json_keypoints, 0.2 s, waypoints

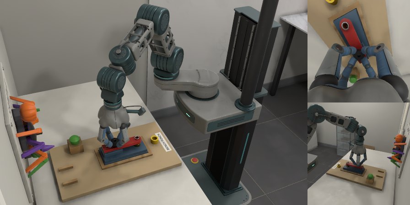R 534 190 95, 0 -1 -100, 93 37 -1, 26, tips 0 -23 157, 23 0 157, 0 23 157, -22 0 157. Base. Camera 783 1048 939, -34 -72 -60, -92 40 3
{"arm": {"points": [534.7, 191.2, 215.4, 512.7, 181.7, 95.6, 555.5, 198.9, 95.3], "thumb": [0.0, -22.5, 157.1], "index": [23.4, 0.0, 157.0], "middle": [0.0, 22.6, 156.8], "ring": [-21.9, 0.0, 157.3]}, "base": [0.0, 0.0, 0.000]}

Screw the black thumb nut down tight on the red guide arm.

{"arm": {"points": [534.9, 191.8, 216.5, 518.3, 193.1, 96.6, 549.6, 189.5, 96.4], "thumb": [0.0, -9.9, 151.2], "index": [4.1, 0.0, 146.8], "middle": [0.0, 4.8, 148.0], "ring": [-2.4, 0.0, 147.1]}}
